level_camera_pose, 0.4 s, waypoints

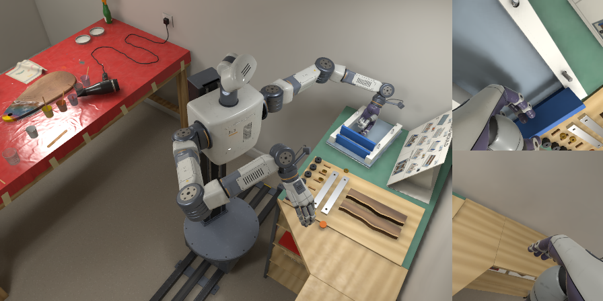R 263 1136 758, 0 100 0, 61 0 -80, 96, tips 15 -12 123, 21 106 124, 4 106 125, -13 107 122, -28 104 102. L 675 1340 1349, -67 24 -71, -16 -97 -17, 27, tips 15 -25 125, 23 -67 125, 6 -67 125, -10 -41 66, -22 -39 59. Base. Camera 2296, 1 74 67, 100 -1 0
R566784439500600500561500420096t500500500i500500500m500500500r500500500l500500500 L669835587433524429484403483027t500500500i500500500m500500500r500500500l500500500 B500500500

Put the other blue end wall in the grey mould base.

L667831585449567445454425452021t500498500i500502500m501502500l501500500
